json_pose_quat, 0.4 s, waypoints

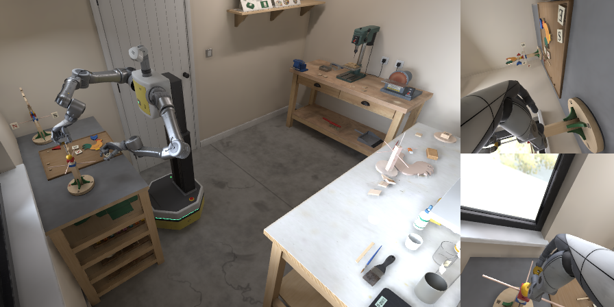R 693 197 1197, 14 21 -97, 87 -49 2, 8, tips 17 35 122, 18 68 123, 7 48 69, -11 46 61. L 524 203 1021, 92 13 -37, -19 97 -13, 13, tips 16 -31 122, 18 -71 124, 7 -47 80, -11 -44 71. Base. Camera 750 1804 2081, -50 -63 -59, -78 62 0
{"right": {"position": [0.693, 0.197, 1.197], "rotation": [0.054, -0.856, -0.501, -0.114], "gripper": 0.008, "thumb": [0.017, 0.035, 0.122], "index": [0.018, 0.068, 0.123], "middle": [0.007, 0.048, 0.069], "ring": [-0.011, 0.046, 0.061]}, "left": {"position": [0.524, 0.203, 1.021], "rotation": [0.559, -0.115, 0.821, 0.001], "gripper": 0.013, "thumb": [0.016, -0.031, 0.122], "index": [0.018, -0.071, 0.124], "middle": [0.007, -0.047, 0.080], "ring": [-0.011, -0.044, 0.071]}, "base": [0.000, 0.000, 0.000]}

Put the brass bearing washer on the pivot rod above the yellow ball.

{"right": {"position": [0.694, 0.196, 1.186], "rotation": [0.058, -0.857, -0.501, -0.111], "gripper": 0.000, "thumb": [0.017, 0.039, 0.120], "index": [0.018, 0.064, 0.122]}, "left": {"thumb": [0.017, -0.031, 0.122], "index": [0.017, -0.071, 0.124], "ring": [-0.011, -0.043, 0.071]}}
